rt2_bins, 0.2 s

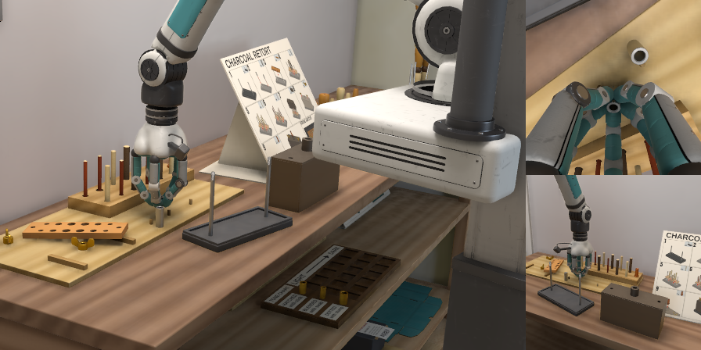R 604 78 44, 0 0 -100, 97 25 0, 9, tips 0 -13 147, 13 -4 146, 8 10 146, -7 9 147, -12 -4 146. Base. Camera -531 1188 580, 60 -75 -29, -77 -64 6

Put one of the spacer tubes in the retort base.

0 128 128 133 128 128 128 255 128 128 128 128 128 128 128 128 128 128 128 128 128 128 128 128 128 128
